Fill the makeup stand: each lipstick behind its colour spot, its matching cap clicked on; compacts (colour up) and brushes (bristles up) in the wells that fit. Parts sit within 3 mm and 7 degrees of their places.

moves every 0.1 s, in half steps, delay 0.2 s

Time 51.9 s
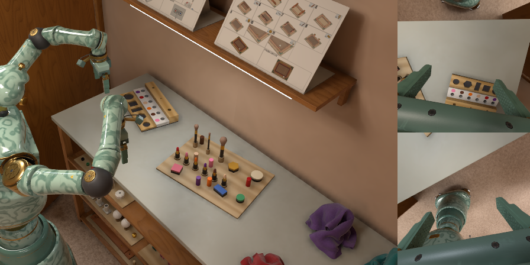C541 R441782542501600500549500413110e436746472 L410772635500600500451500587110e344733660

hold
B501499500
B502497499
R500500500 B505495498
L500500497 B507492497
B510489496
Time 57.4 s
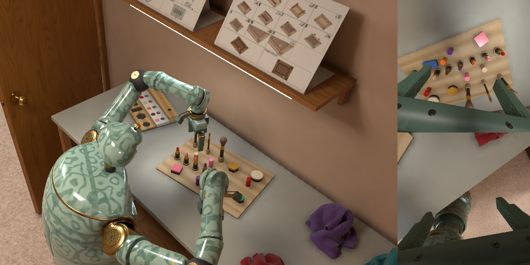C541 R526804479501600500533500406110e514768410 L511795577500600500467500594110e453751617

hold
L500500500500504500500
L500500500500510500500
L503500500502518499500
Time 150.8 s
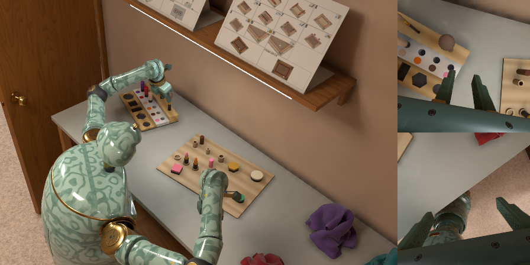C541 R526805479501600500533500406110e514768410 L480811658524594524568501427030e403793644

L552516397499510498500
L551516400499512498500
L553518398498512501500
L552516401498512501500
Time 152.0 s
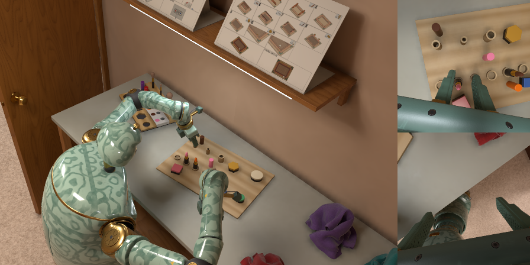C541 R526805479501600500533500406110e514769410 L514821596530594517548501412030e450791635

L551516400500510500500
L547516405500508500500
L544520414499508498500
L532532438
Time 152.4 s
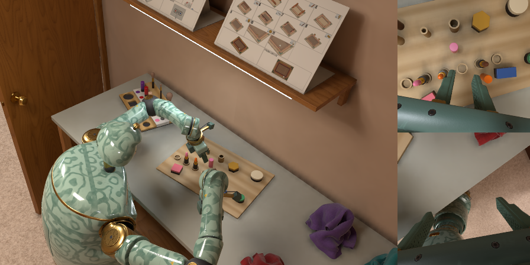C541 R526805479501600500533500406110e514769410 L525825576530594515542501409030e467791623

L521542460
L510538483
L504528495
L499514498
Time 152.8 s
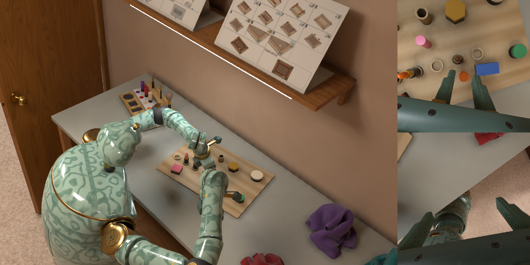C541 R526805479501600500533500406110e514769410 L531832566531594514540501408030e473796616

hold
L497500500500502500500
hold
hold
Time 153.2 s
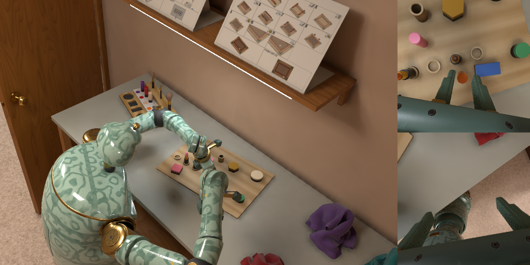C541 R526805479501600500533500406110e514769410 L531834566531594514540500408030e473798616

L500498500
hold
L500510500e499516498
L500532500e497534500
L500548500
L500550500
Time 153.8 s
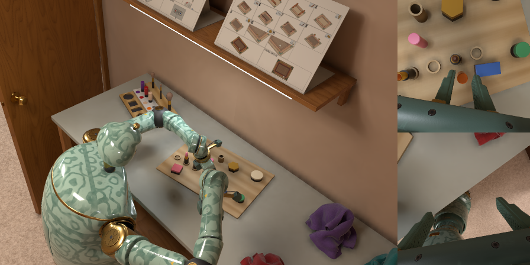C541 R526805479501600500533500406110e514768410 L531836566531594514539500408030e473801616

L498538501
L497522500
hold
hold
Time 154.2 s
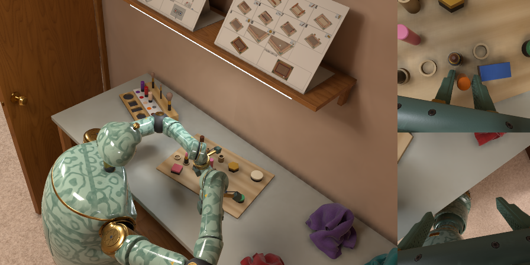C541 R526805479501600500533500406110e514768410 L531845566531594514539501408030e472807616

hold
L500498500500500500470
hold
hold
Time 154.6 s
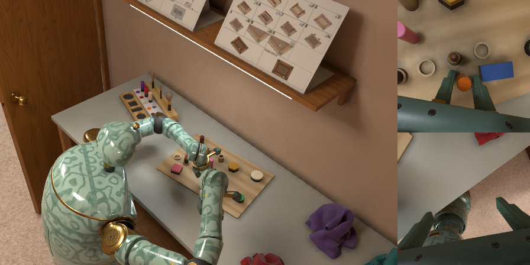C541 R526805479501600500533500406110e514768410 L531846566531594514539501408026e472807616

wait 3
L498488501
L498474501
L497452500
L497432500
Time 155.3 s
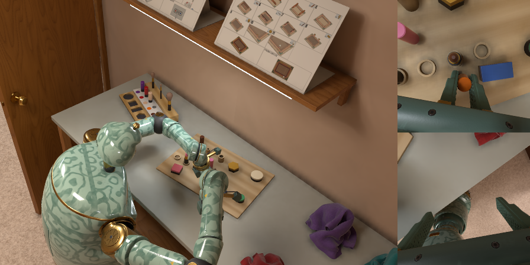C541 R526805479501600500533500406110e514768410 L531844566531594514539501408020e473805616

L493426505
L489432513500498500500
L478454531
L466474546500498500500
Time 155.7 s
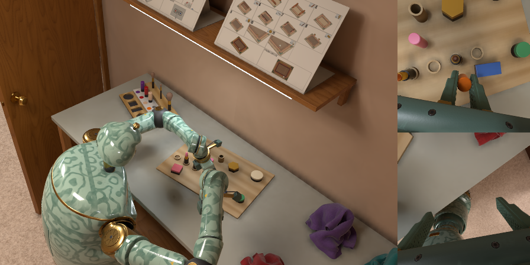C541 R526805479501600500533500406110e514768410 L530831567531594514539500408020e473795617

L461488552500496500500
L463494548
L473496534501498502500
L483498522501498502500
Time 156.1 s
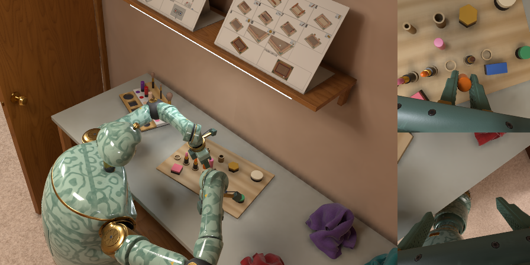C541 R526805480501600500533500406110e514769410 L523826576532594514541500409020e464792625

L493498510
hold
hold
hold
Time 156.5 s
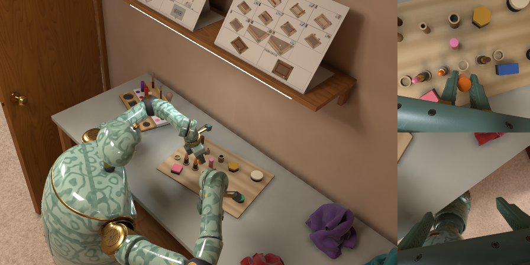C541 R526805479501600500533500406110e514768410 L520826580531594515542501409020e462792627

L491500519e487512512
L484502536
L480504544
L482504540
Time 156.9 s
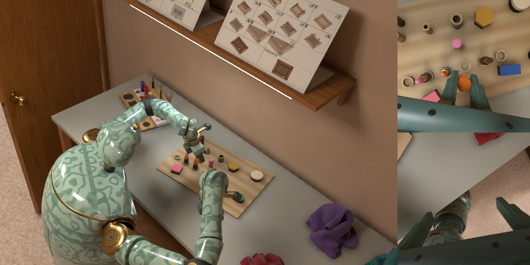C541 R526805479501600500533500406110e514769410 L519826583531594515542501409020e459793629

L487504526
L490508514
L496518508
L498528504
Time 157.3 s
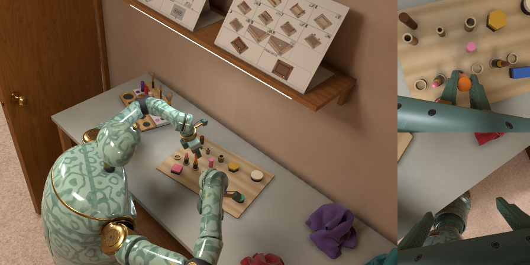C541 R526805479501600500533500406110e514769410 L516828590531594515542501409020e454795633

L498538501
L499542498
L499540498
L500534500
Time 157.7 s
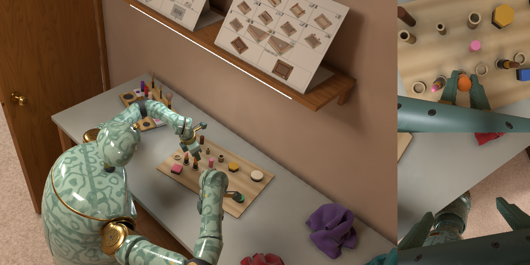C541 R526805479501600500533500406110e514769410 L516835590531594515542501409020e452800634

L498526501
L498528501
hold
L500524500
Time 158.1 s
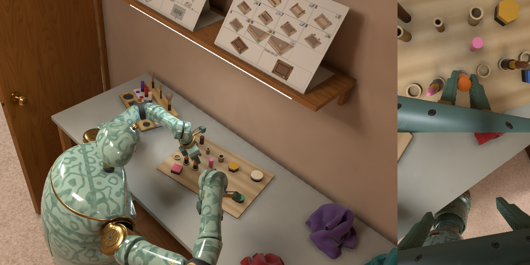C541 R525805479501600500533500406110e514769410 L516838590532593516542501409020e452803634

L500510500
L500492500
L498464501
L498436501
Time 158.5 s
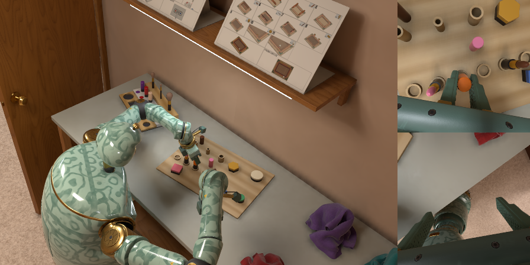C541 R526805479501600500533500406110e514769410 L516837590531594515542501409020e452802634

L497420500
L499420498
L500434500
L500454500
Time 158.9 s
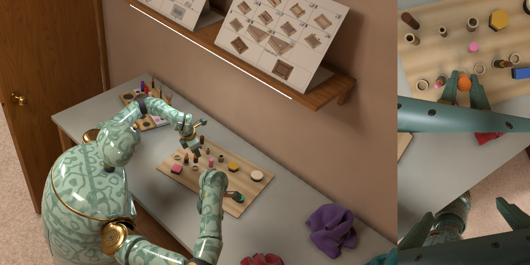C541 R526805479501600500533500406110e514769410 L516823590531594515542501409020e453792633

L499476498
hold
L498498501
hold
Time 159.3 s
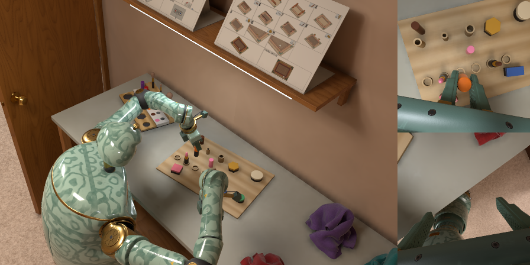C541 R526805479501600500533500406110e514769410 L516817590531594515542501409020e454788633

L497498502
L493496510500498500500
L486492525
L473486551500494500500
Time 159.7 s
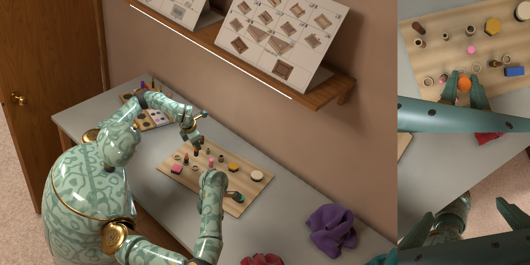C541 R526805479501600500533500406110e514769410 L515816591531594515543501410020e453787633

L461484577500490500500
L453486593500488500500
L448490599500488500500
L446492600500486500500
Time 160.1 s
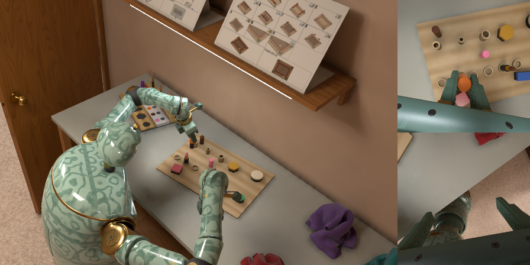C541 R526805479501600500533500406110e514769410 L508814605530594517548500412020e440788639

L447492602501486502500
L449492600501488502500
L447492602500488500500
L449492600500488500500
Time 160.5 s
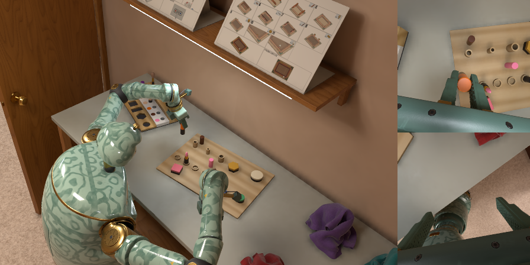C541 R526805479501600500533500406110e514769410 L497812626528594519556500417020e422790644

L447492602501488502500
L449492600501490502500
L447492602502490499500
L449492600502492499500
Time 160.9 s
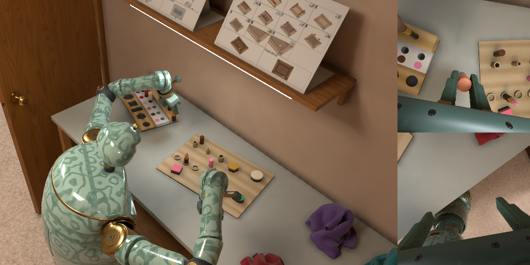C541 R526805479501600500533500406110e514769410 L485811647526594521562500422020e408792644

L447492602500492500500
L448492599501494502500
L449496600
L451510596502496499500
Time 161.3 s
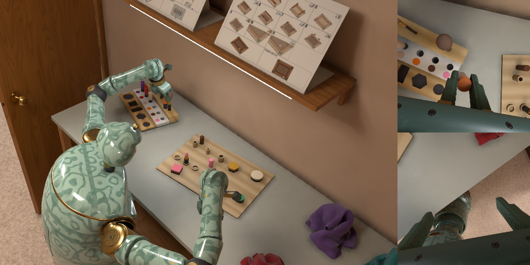C541 R526805480501600500533500406110e514769410 L474809668525594522566500425020e399792643

L452528591
L459550581
L466570569
L476578546
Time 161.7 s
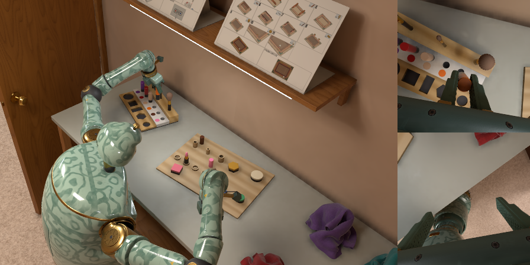C541 R526805480501600500533500406110e514769410 L464815686525594522567500426020e393792642

L487570524
L496552508
L498532501
L502514499
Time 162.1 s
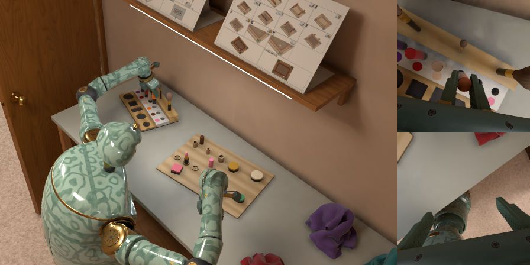C541 R526805480501600500533500406110e514769410 L460829693525594523567500426020e389793640

hold
L500500497
L499500498
hold
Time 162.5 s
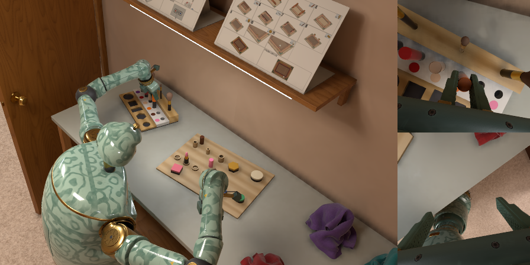C541 R526805480501600500533500406110e514769410 L461831693525594523567500426020e389793640

hold
L499502498
L499504498
L499508498501500502500
L500510500
